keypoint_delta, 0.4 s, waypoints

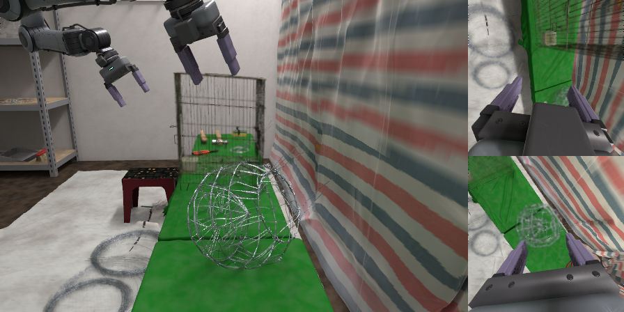R -38 26 681, 36 89 28, 89 -24 -39, 76. L -343 122 1136, 50 87 2, 86 -49 -16, 94. Base. Camera 503, 0 28 96, 100 0 0

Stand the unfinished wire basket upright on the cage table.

R500595501500500499500500499 L500595500
